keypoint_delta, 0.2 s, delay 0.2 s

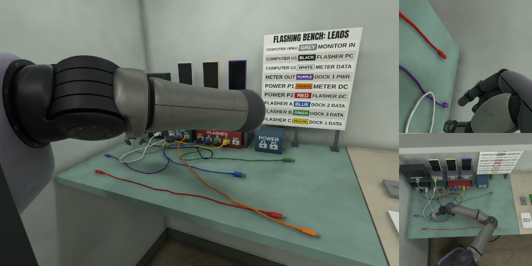R -240 277 731, -31 77 55, -93 -13 -35, 13, tips 13 21 105, 13 57 105, 5 36 63, -8 34 55. Base. Camera 362, -2 33 95, 100 5 0

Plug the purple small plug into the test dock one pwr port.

R463476534459494488475498475t501500500i500500500m500500499r500500499 B500500500
